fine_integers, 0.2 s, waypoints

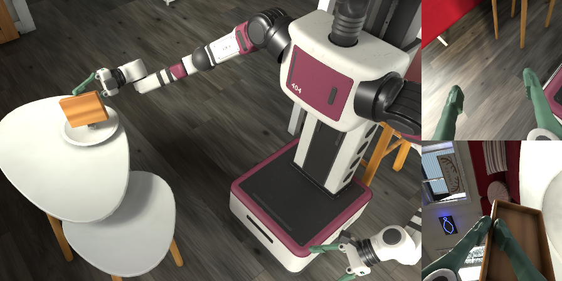R 537 -565 614, 100 -2 -2, -1 40 -92, 5. L 284 269 428, 65 -43 -63, -58 -81 -5, 100. Camera 758 378 1392, -42 -51 -75, -78 63 1
53734,-56454,61358,-8972,14068,-9086,474,28356,26942,42755,25158,-8337,12246,10000

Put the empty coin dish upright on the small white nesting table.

54690,-53443,62418,-11239,13430,-9876,0,28348,26949,42757,25156,-8334,12249,10000
